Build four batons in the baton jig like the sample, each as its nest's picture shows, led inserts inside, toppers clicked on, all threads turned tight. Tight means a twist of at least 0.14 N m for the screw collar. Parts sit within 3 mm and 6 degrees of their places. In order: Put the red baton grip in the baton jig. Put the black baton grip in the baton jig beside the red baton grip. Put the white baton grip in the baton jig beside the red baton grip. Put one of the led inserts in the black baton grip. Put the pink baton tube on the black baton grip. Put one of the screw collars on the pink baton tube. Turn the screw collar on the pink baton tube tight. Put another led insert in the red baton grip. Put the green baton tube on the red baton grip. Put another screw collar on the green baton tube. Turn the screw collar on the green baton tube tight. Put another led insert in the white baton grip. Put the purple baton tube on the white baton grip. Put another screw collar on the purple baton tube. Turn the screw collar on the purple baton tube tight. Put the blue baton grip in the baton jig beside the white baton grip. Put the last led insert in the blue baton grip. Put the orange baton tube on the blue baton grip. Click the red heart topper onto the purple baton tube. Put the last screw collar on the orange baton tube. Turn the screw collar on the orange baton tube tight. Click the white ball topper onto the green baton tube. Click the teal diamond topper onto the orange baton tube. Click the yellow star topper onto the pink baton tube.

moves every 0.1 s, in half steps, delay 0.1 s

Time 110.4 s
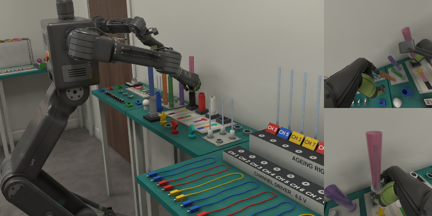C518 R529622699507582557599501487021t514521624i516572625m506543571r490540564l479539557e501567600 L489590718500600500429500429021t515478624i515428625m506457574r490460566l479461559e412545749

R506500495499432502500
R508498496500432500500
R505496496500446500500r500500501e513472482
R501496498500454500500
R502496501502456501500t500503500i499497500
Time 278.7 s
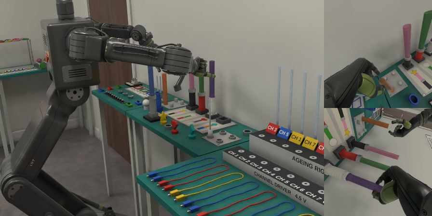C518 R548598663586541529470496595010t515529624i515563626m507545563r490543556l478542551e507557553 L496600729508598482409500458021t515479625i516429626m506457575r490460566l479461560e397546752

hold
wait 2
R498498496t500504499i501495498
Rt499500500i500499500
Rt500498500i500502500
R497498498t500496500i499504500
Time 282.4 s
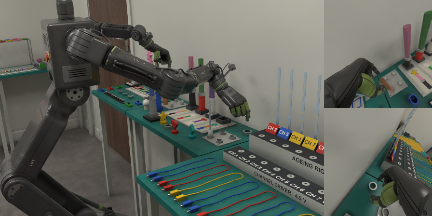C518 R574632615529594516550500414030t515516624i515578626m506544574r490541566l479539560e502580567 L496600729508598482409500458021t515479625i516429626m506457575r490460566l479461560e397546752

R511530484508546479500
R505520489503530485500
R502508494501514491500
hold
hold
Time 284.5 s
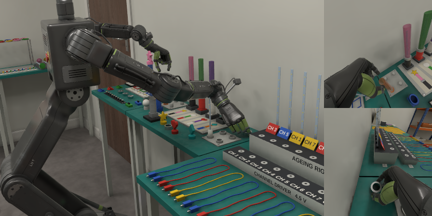C518 R578646611549587508516500401018t515524624i515570625m506543574r490540566l479539559e498586579 L496600729508598482409500458021t515479625i516429626m506457575r490460566l479461560e397546752

Rt501515497i502486497m500500497r500500497l501500497
Rm500500497
Rm500500497r500500497l501500498
Rm500500497r500500497l500500498
hold
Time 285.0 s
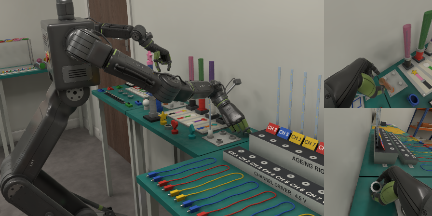C518 R578646611549587508516500401017t515525624i516569625m506544568r491540561l480539555e498586580 L496600729508598482409500458021t515479625i516429626m506457575r490460566l479461560e397546752

Rm500500497r499501497l500501498
hold
R498496499
R497484498500498500500m500501498r500501499l500501499
R497466498500492500500
R494438505500478500500
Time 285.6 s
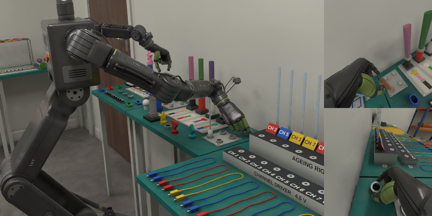C518 R578645611549587509517500401017t515525624i516570625m506544564r490541557l479540552e498586579 L496601729508598482409500458021t515479625i516429626m506457575r490460566l479461560e397547752

R487412518500460500500r500501499l500501499e515476430
R479396530500448500500e516466424
R474390541500442500500e515462433
R473390549502440501500e514460449
R471390555502440501500e512460462
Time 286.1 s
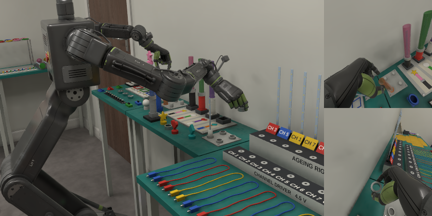C518 R573619620541587528557500418017t515525624i516570625m506545563r490542556l478542551e501580561 L496601729508598482409500458021t515479625i516429626m506457575r490460566l479461560e397546752

R468392560500440500500e513458475
R465398564500440500500e513458485
R464402570500440500500e515458496
R461406573502440501500e515458506
R458414578502440501500
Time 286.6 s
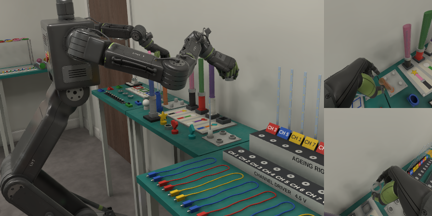C518 R563592639519587546592501461017t515525624i516570625m506545563r490542556l478542551e505568555 L496601729508598482409500458021t515479625i516429626m506457575r490460566l479461560e397546752

R457420582501440498500
R456440584500446500500
R461460577500452500500
R470486557502466501500
R481504531502480501500
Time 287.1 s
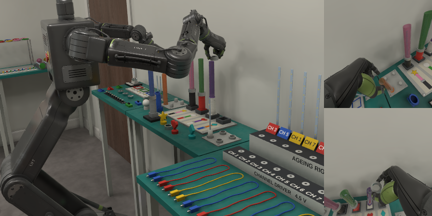C518 R551576661494587549599501510017t515525624i516570625m506545563r490542556l478542551e509560563 L496601729508598482409500458021t515479625i516429626m506457575r490460566l479461560e397546752

R490506510501490498500
R497502501
hold
hold
R499498497499500502500
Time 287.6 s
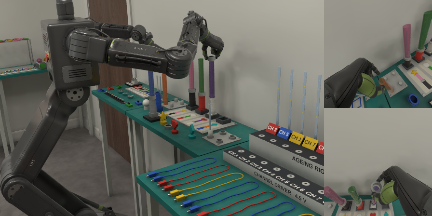C518 R549577664491587549599500516017t515525624i516570625m506545563r490542556l478542551e509561566 L496600729508598482409500458021t515479625i516429626m506457575r490460566l479461560e397546752

R497498501487500498500
R495498504473500493500e508466535
R497500505473500493500
R498504503476500496500
R498508496485500497500
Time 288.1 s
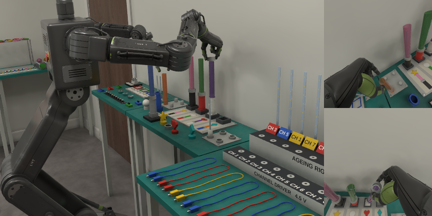C518 R549577664494593536599500517017t515525624i516570625m506545563r490542556l478542551e510556571 L496600729508598482409500458021t515479625i516429626m506457575r490460566l479461560e397546752

R500506490494500498500
R500504486
R500504490
R499506494
R498508496506500502500
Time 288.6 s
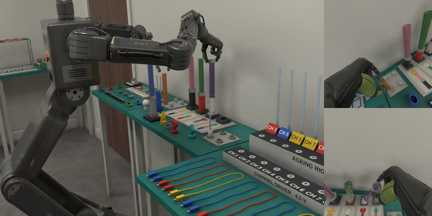C518 R549580663495596529599500517017t515525624i516570625m506545563r490542556l478542551e510555572 L496600729508598482409500458021t515479625i516429626m506457575r490460566l479461560e397546752

R499508494515500503500
R500506493522500503500t502514497r500501500
R499508494522500503500
R499508497519500504500
R498508499515500503500
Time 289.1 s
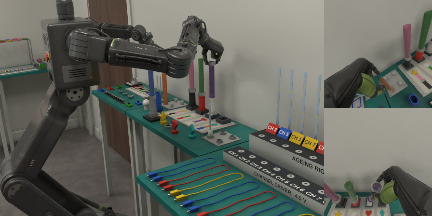C518 R549583663492590543599500517017t515525624i516569625m506545563r490543556l478542551e509561566 L496600729508598482409500458021t515479625i516429626m506457575r490460566l479461560e397546752

R498508499512500501500
R498504499507500500500
hold
hold
R498510499
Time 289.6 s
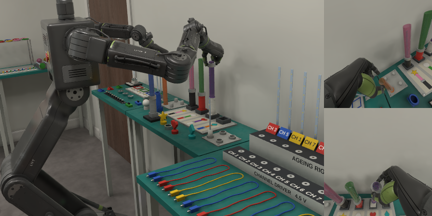C518 R549584663491586550599500517017t515525625i516569625m506545563r490543556l478542551e507565564 L496600729508598482409500458021t515479625i516429626m506457575r490460566l479461560e397546752

R498526499
R498552499e493520495
R499570497
R499582497
R499586497
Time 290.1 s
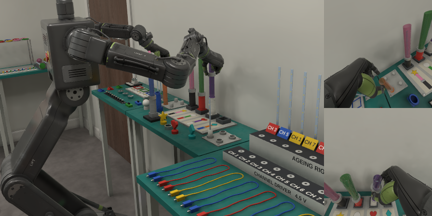C518 R549597663491587549599500517017t515525625i516569625m506545563r490543556l478542551e506569563 L496600729508598482409500458021t515479625i516429626m506457575r490460566l479461560e397546752

R498584499
R498576499
R498556499e491522503
R498534499e496510502
R499514497
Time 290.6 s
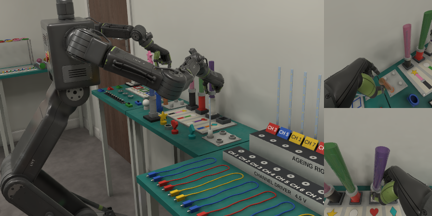C518 R549617664491586549599500517017t515525625i516569625m506545563r490543556l478542551e502579563 L496601729508598482409500458021t515479625i516429626m506457575r490460566l479461560e397546752

hold
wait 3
R498500499
R498502499
R498506499
R499506497
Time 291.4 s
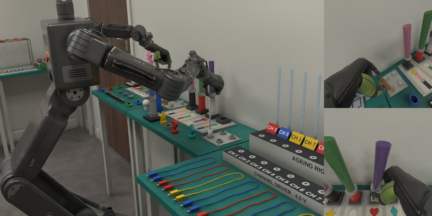C518 R549619664491587549599500517017t515525625i516569625m506545563r490543556l478542551e502580563 L496600729508598482409500458021t515479625i516429626m506457575r490460566l479461560e397546752

R499506497
R499504497
R497504498
hold
hold
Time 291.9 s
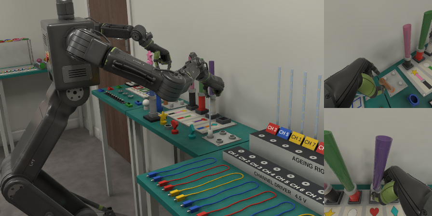C518 R549621664491587549599500517017t515525625i516569625m506545563r490543556l478542551e501580563 L496600729508598482409500458021t515479625i516429626m506457575r490460566l479461560e397546752

R499498497
hold
R497500498498520499500t500507498i500492498
R492500497500558500500t500501500i500500501
R488500499502584501500t500501500i500499500e483534566
R490498500500594500500t500501500e482526592
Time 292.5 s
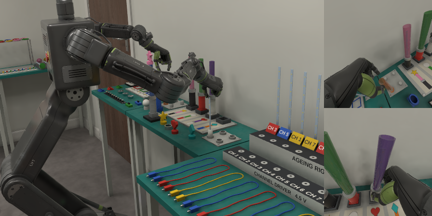C518 R549621663501587550600500498018t515524624i515570626m506545563r490543556l478542551e500583566 L496600729508598482409500458021t515479625i516429626m506457575r490460566l479461560e397546752

R491498503500596500500i500498499e479516614
R491498503500596500500e474504625
R492496502498576499500t501495500i501505500
R494496501498542499500t501494500
R501498496506494495500i500505500
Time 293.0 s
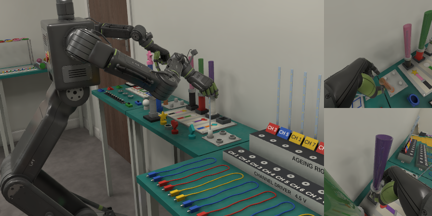C518 R548621664537587533567500425021t515523625i515572626m506545563r490543556l478542551e494587593 L496601729508598482409500458021t515479625i516429626m506457575r490460566l479461560e397546752

R508502491516442487500t500498500i499500500m500499503r500499502l500499501
R511504488516408487500t499500500m500500506r500500504l501497503e521510354
R507502490509394494500m500499507r500499504l501498505e526480357
R505500496503396499500t500501500m500500506e524460388
R504496501502408501500m500500505r500497504l500500502
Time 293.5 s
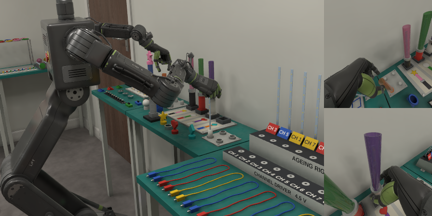C518 R549622663518581556595501469026t515518625i515575626m506544569r490543560l479539554e497587570 L496600729508598482409500458021t515479625i516429626m506457575r490460566l479461560e397546752

R504492501503422499500t500504500i500495500m500500504r500498506l500500504
R504492498503450499500t500506500i500494500
R503492495503478499500
R497496498503514499500t500505499i500495499
R492498497500548500500t501509498i501490498m500500497r500500497l500500498e486532517
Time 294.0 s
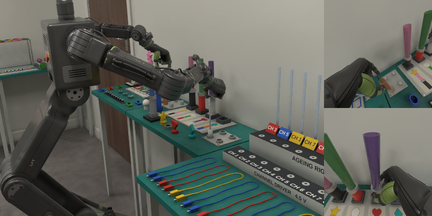C518 R549621664484580558597501525020t515523625i515571626m506543574r490540566l479539559e502578559 L496601729508598482409500458021t515479625i516429626m506457575r490460566l479461560e397546752

R490498500500574500500t501514497i502485496l501500497e482544543
R492498502501596498500i502485496m500500497r500500497e477550582
R491496503501610498500t502515497i502485496m500500497r500500497l501501498
R489496505501616498500m500500497r500500497l500500498
R489496505498596499500t501509498i501492498m500500499r500500499l500500499e471504636
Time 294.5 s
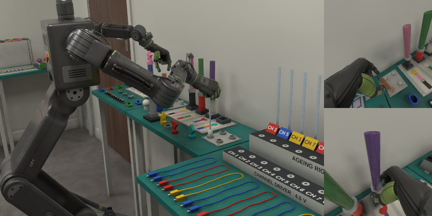C518 R549621664526580554590501456018t515524624i515569625m507543570r490540563l479539556e496589574 L496600729508598482409500458021t515479625i516429626m506457575r490460566l479461560e397546752

R492496502498552499500t500501500i500499500m500500502r500500502l500499501
R501496496500500500500t500498500i500502500r500500502
R505498489500444500500t500496500i500504500l500500501
R508498489500406500500t500496500e529490374
R506500492500392500500e529470367
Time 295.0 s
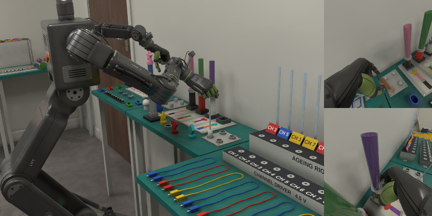C518 R549621664542580542570501428020t515522625i515571625m507543571r491540563l479539556e494590584 L496601729508598482409500458021t515479625i516429626m506457575r490460566l479461560e397547752

R505498496500394500500e527456395
R504496501500408500500m500500501r500500501l500500501
R504494501502424501500t501506500i500497500m500500503r499500503l500500503
R504494498503450499500i500495500
R504492498503478499500t501502500i500498500
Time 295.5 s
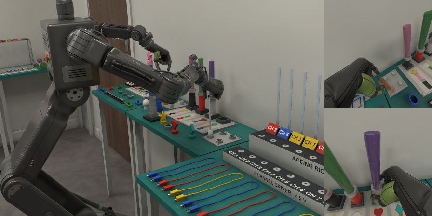C518 R549622664489581558599502516023t515520625i515573625m507543572r490540564l479539558e501580560 L496601729508598482409500458021t515479625i516429626m506457575r490460566l479461560e397546752

R497496498502514501500t500505499i500495499r500501500
R492498497500548500500t501511498i501490498m500500497r500500497l500500498
R488500499500574500500t501515496i501486496l501500497e480546542
R490498500501596498500m500500497r500500497e479548580
R491498503501610498500t501514497i501486497m500500497r500500497l501501498e473544620
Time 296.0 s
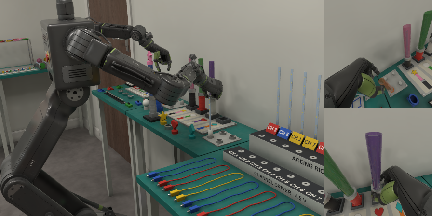C518 R549622663497580560600501502018t515524624i515570625m507544572r490540564l478539558e499584563 L496600729508598482409500458021t515479625i516429626m506457575r490460566l479461560e397546752

R491498506501614498500i502486497m500500497r500500497l501501498e468528651
R489496505498594499500t501508499i501492499m500500499r500500499l500500499e469506636
R492496502498554499500t500501500i500499500m500500502r500500501l500499501e480496581
R498496496500500500500t500498500i500502500r500500502
R504498491500444500500t501497500i500503500
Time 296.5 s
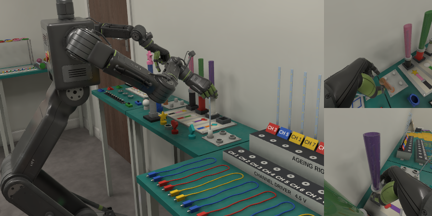C518 R549621664547580538563500422018t514524624i515570625m507543569r490540561l479540555e492590592 L496601730508598482409500458021t515479625i516429626m506457575r490460566l479461560e397546752

R508500489500408500500e529490374
R508500491499392502500i500500499e531470368
R508496496500394500500e526456392
R504496501502408501500e523452426
R504494501502424501500t500504500i500499501m499500503r500500503l500500503
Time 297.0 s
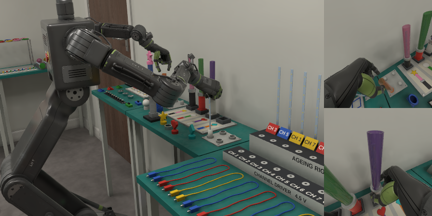C518 R549622663507581559599501487022t515521624i515572625m507544571r490540563l479539556e499585565 L496600729508598482409500458021t515479625i516429626m506457575r490460566l479461560e397546752

R504494498503450499500i500498501
R502492497504478498500i500497501m500500503
R497496498501514498500t500503499i500498499m500500501
R492498497500548500500t500508498i501493498m500500499r500501499l501500499
R490498500500574500500t501513497i502488497m500500497r500500497l501500497e480546542
